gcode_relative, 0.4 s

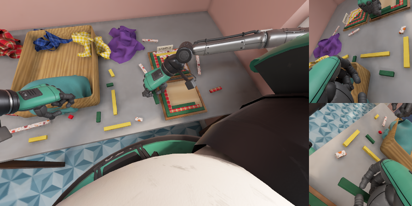R 326 -170 56, 0 -2 -100, 16 99 -2, 4, tips 18 33 107, 18 59 108, 7 44 64, -10 42 57, -22 41 52. L 377 153 122, 1 0 -100, -37 93 0, 9, tips 17 -30 106, 17 -65 108, 7 -44 74, -10 -40 66, -22 -39 59. Base. Head -27 61. Camera 89 -31 548, 37 -23 -90, -46 -89 3

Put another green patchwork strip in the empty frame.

T1 G91 G1 X-17.0 Y-66.8 Z-21.7 A-0.1 B0.0 C-4.8 S0.0
T1 M100 (ring) -0.9 0.7 -0.6
T2 G91 G1 X0.0 Y0.0 Z0.0 A0.0 B0.0 C0.0 S9.1
